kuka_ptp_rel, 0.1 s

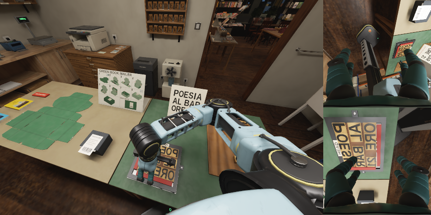R joints 66 32 -81 135 73 -101 -41, 277 -55 172, 0 0 -100, -77 64 0, 85, tips 18 -51 131, 19 50 131, -19 50 131, -19 -50 131. L joints 94 119 -71 117 -57 109 -36, 245 434 349, 0 -39 -92, 72 -64 27, 112, tips 19 66 131, 19 -66 131, -19 -66 131, -19 66 131. Torso joints 800. Base. Camera 126 -33 654, 65 -30 -70, -42 -91 0

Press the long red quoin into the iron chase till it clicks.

END
